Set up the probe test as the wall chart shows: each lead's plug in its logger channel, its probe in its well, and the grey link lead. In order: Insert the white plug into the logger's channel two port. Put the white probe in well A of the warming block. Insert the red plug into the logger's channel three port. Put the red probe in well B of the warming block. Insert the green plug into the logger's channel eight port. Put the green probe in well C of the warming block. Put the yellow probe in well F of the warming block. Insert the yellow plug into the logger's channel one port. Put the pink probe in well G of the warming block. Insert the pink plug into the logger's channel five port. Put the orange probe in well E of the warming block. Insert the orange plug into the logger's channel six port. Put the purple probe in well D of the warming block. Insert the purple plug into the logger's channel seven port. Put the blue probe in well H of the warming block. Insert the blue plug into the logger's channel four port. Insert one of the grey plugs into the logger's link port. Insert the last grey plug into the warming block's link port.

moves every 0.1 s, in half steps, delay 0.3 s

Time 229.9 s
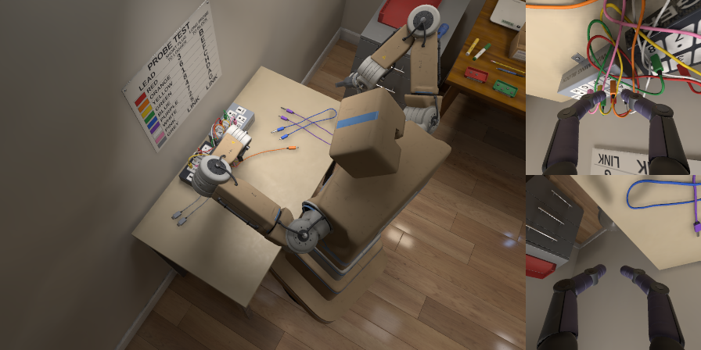C564 R581809503483580558404500472020t500481646i500518646e622712480 L464819445475578557409502458022t500520646i500481647e464737363

L584494492486456434500
L582510506481450425500
L579518512479452427500
L575522514477452429500
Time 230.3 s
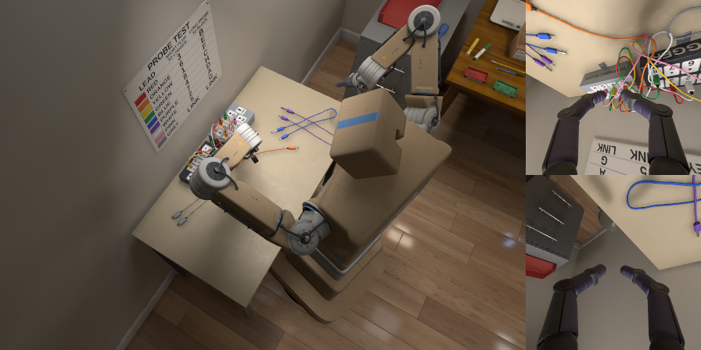C564 R581809503483580558404500472020t500481646i500518646e622712480 L479810436487585551421522443021t500519646i500481647e464727357

L575528516473450428500
L570532517469452429500
L568536519467452429500
L564540520464454433500e512576536
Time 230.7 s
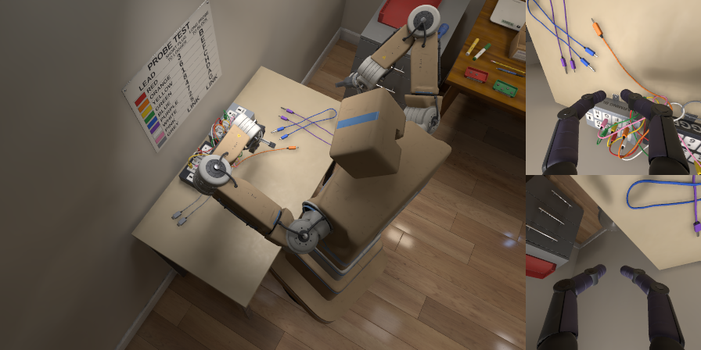C564 R581809503483580558404500472020t500481646i500518646e622712480 L496815439518591537464541416021t500519646i500481647e464734362

L560542518462458437500
L553546515465464443500
L543546512473472456500
L525536507487484476500
